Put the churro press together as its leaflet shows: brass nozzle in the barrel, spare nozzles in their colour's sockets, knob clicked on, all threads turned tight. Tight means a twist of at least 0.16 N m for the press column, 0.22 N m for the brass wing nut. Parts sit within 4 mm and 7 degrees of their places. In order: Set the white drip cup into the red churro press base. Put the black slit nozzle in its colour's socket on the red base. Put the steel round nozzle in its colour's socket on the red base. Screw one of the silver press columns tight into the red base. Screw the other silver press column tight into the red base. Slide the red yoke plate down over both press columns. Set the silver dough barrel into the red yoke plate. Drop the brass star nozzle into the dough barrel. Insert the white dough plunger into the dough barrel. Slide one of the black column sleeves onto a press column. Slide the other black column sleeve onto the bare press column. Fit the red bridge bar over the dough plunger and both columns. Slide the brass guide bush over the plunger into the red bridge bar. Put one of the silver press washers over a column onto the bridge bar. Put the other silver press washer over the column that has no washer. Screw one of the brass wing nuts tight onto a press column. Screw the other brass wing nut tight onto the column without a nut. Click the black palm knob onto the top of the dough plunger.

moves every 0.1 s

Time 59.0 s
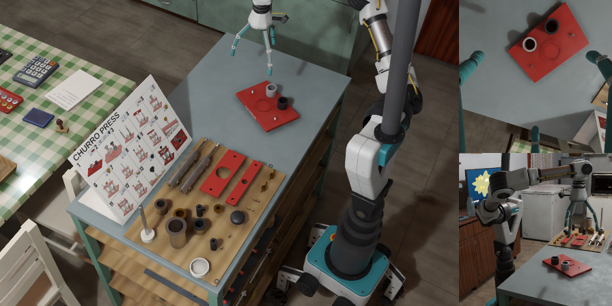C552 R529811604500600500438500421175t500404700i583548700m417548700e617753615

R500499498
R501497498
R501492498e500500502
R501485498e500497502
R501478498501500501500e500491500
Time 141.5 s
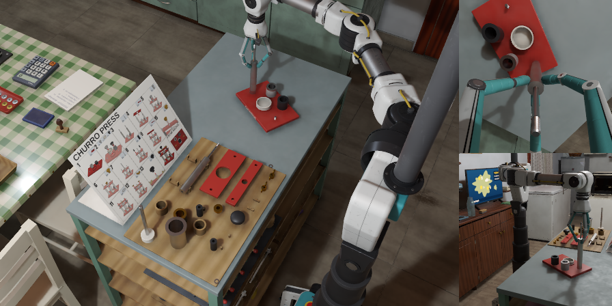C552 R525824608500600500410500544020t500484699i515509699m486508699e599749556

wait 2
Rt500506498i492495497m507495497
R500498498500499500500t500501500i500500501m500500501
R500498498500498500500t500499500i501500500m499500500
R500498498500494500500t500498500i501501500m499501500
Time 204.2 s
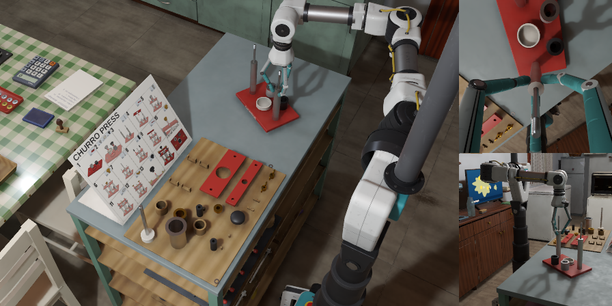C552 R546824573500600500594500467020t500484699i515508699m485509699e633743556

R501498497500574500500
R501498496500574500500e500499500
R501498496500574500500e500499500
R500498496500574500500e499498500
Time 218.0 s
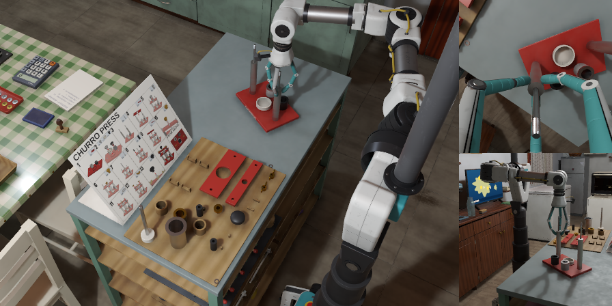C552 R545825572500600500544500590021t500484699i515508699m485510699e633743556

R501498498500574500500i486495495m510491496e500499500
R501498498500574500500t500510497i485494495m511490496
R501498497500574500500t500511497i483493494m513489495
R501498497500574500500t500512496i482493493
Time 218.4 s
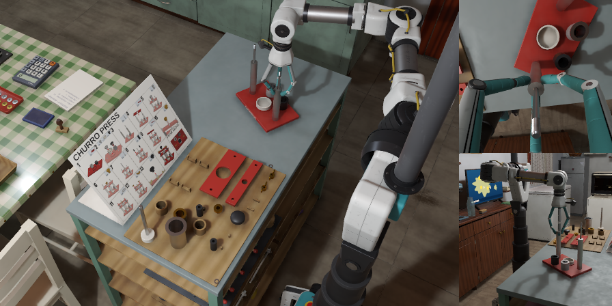C552 R545825573500600500596500528021t500484699i515508699m485509699e633742556

R501498497500574500500
R501498497500574500500e499500500
R501498497500574500500i483493494
R500498496500574500500
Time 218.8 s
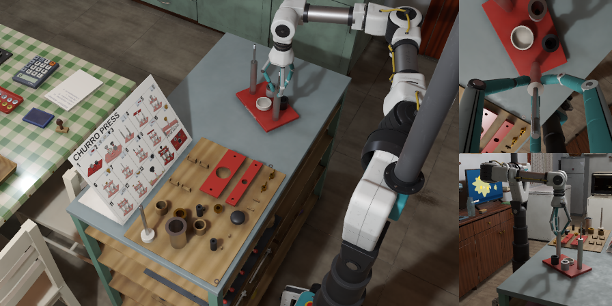C552 R546825573500600500586500449020t500484699i514508699m485509699e633742556

R500498496500574500500
R500498496500574500500e499499500
R500498497500574500500e499499500
R500498497500574500500
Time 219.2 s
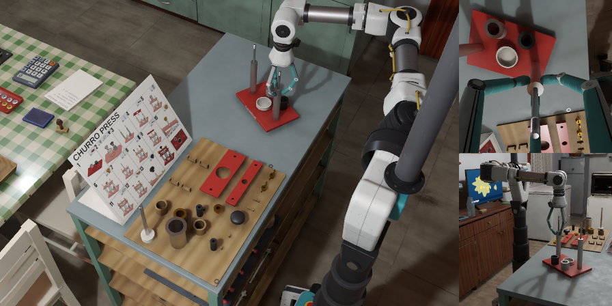C552 R546825573500600500520500402020t500484699i514507699m485509699e633742556

R499498497500574500500
R499498497500574500500e499499500
R499498497500574500500
R499498497500575501500
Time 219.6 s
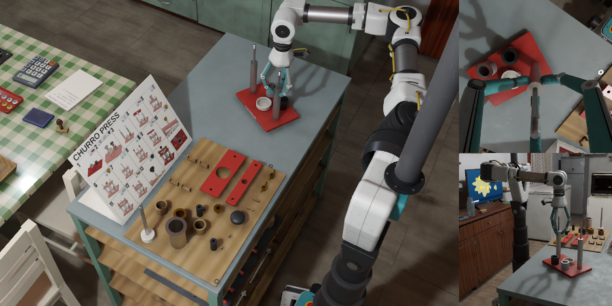C552 R546825572500600500442500419020t500484699i514507699m484509699e633742556

R499498498500575501500
R500498498500574501500i483495494e500501500
R500498498500562500500
R499498498500540500500
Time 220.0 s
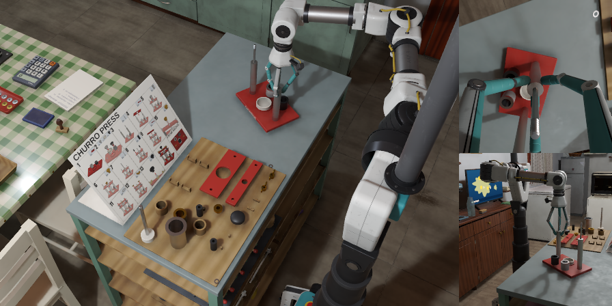C552 R546825572500600500401500486020t500484699i513508699m484508699e633742556

Ri484493494m515490494
hold
hold
hold
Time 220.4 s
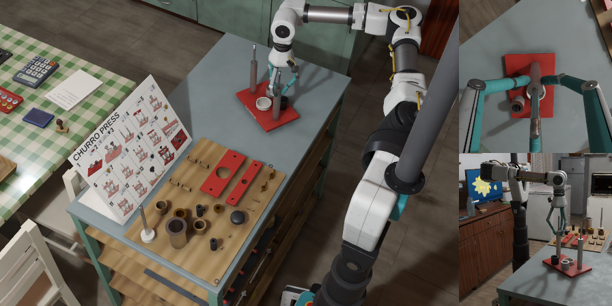C552 R546825572500600500400500503020t500484699i513508699m484508699e633742556

R500498498500499500500t500509497i489495496m511493496
R500498498500498500500t500503499i496498499m504498499
Rt500499500i501500500m499500500
R500498499500494500500t500499500i501501500m499501500
R500498499500475500500t500499500i501501500m499501500
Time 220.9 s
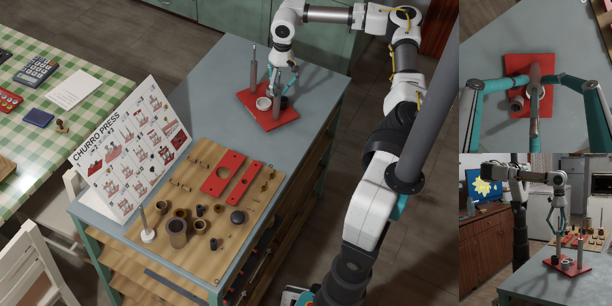C552 R546825572500600500400500500024t500481699i514509699m482509699e633742556

R501499499500454500500t500498500i502502500m498501500
R501499498500437500500t500497500i503502500m498501500e503500499
R501499498500430500500
R501498498500427500500i502501500m500501500
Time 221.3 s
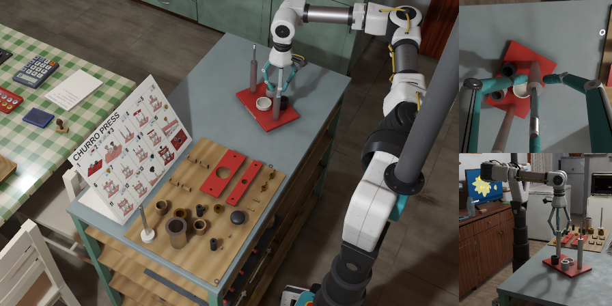C552 R546825572500600500416500445030t500478699i517511699m480510699e633742556

R500498498500426500500i502501500m500501500
R500499499500426500500t500499500m500501500e501500500
R501499499501426500500
R501499499501426500500i501500500
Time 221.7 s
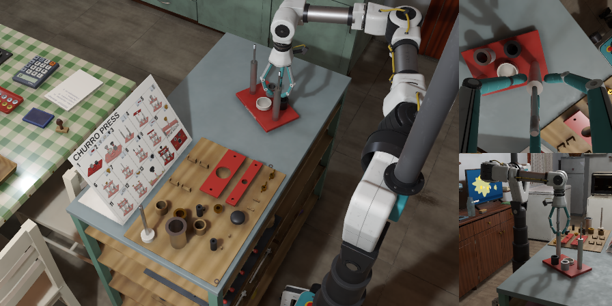C552 R546825572500600500484500401032t500477699i519512699m480511700e633742556

R501499498500426500500
R500498498500426500500
R500498498500426500500e500501500
R500498498500426500500
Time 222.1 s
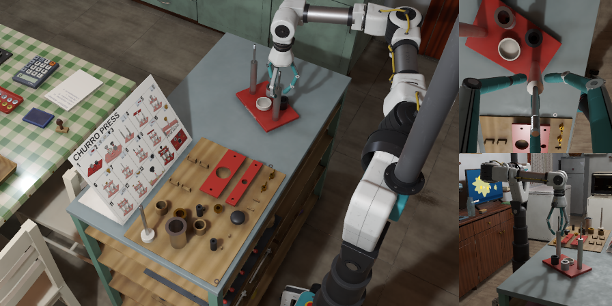C552 R546825572500600500562500421033t500477700i520512699m480511700e633743556

R501498498500426500500
R501499498500427500500e501501500
R501499499500427501500
R500499498500426501500
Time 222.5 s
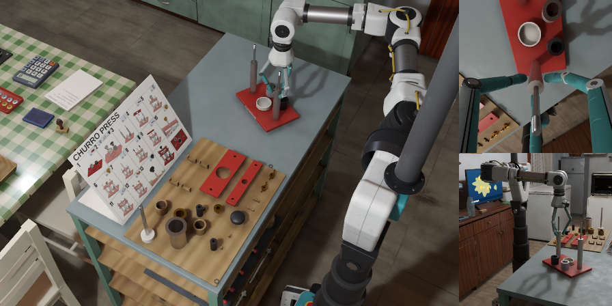C552 R546825572500600500600500491033t500477700i520512699m480511700e633743556

R500499498500426500500
R500498498500426500500e501499499
R500498499500426500500
R500498499500426500500
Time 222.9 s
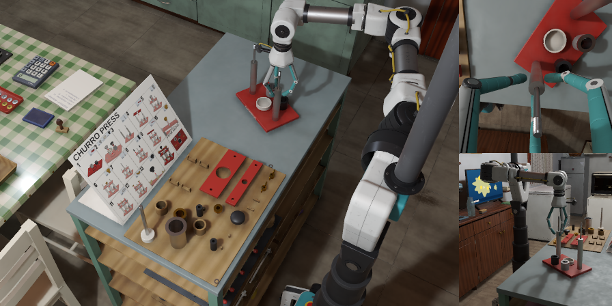C552 R546825572500600500574500568033t500477700i520512699m480511700e633743556

R501498498500426500500
R501499498500426500500
R501499498500426500500e501501500
R500499498500427500500
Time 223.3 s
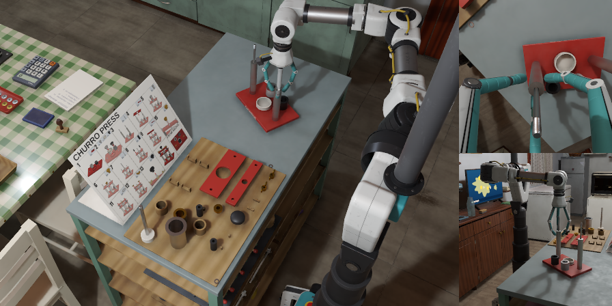C552 R546825572500600500500500600033t500477700i520512699m480511700e633743556

R500498499500427501500
R500499498500426500500e500500500
R501499499500430500500t500503500i498498500m503499500
R501498498500448500500t500505500i496497500m505498500
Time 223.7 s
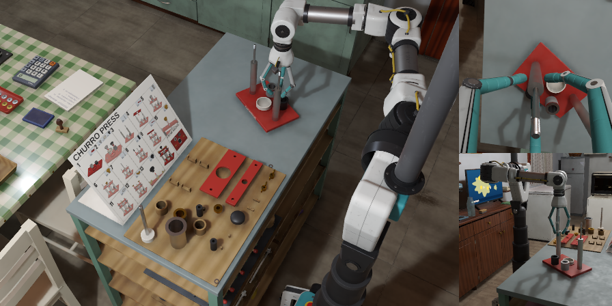C552 R546825572500600500427500568031t500478699i519511699m481511699e633743556

R500498498500470500500t500505500
R500498498500487500500t500505500i496498500m501500500
R500498498500494500500t500505500i496498500
Rt500500499i496498500
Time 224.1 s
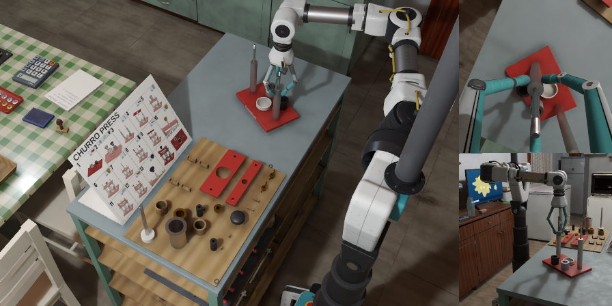C552 R546825572500600500412500547023t500483700i515509700m482510700e633743556

R500499499500501500500t500504498i496497498m507496498
R500499499500521500500t500510497i490494496m514492496
R500499498501543500500t500511497i488493495m515492495
R500498498501560500500t500511497m513492495e502499499
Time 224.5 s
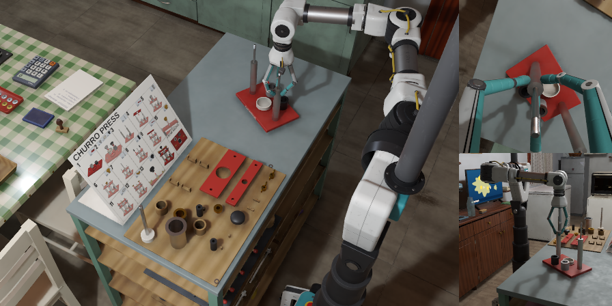C552 R546825572500600500421500561021t500484699i515507699m485510700e633743556

R500498498500567500500i487494495m512491495
R500498498500570500500i486494495m513490495
R501498498500571500500t500511497
R501499498500571500500e500499500
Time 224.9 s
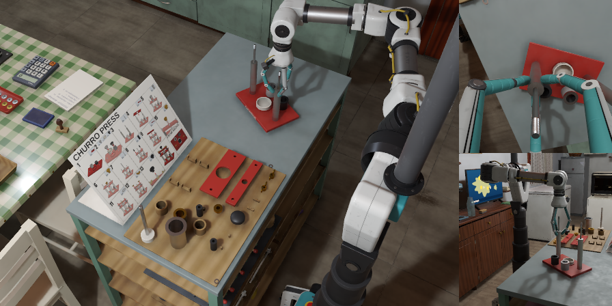C552 R546825572500600500485500599021t500484699i514508699m484510700e633743556

R501499498500571500500t500511496i485493494m514489494
R501498498500571500500i484493494
R501499498500571500500t500513496i482492493m516487493
R501498498500571500500t500513496i481491493m517487493
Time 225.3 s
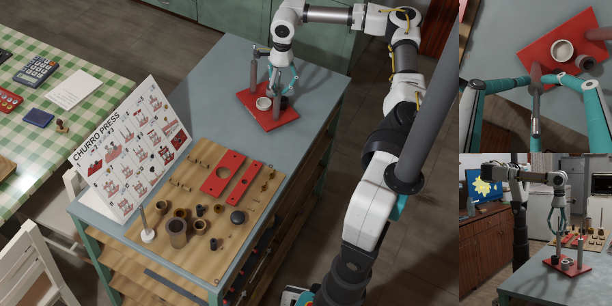C552 R545825572500600500560500580020t500485699i515508699m485510699e633743556

R501498498500571500500e500500500
R501498497500571500500
R501498497500571500500m516487493
R501498497500571500500
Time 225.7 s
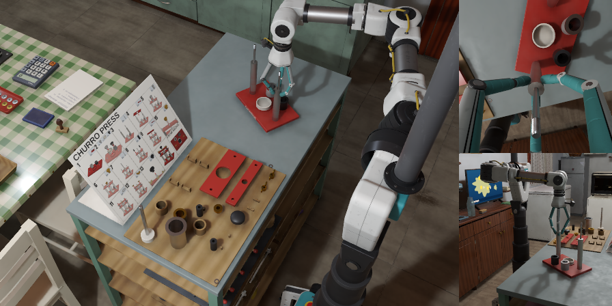C552 R545825573500600500599500514020t500485699i515508699m485509699e633743556

R501498497500571500500e499500500
R501498497500571500500
R501498496500571500500i480492493m516487493
R501498496500572500500
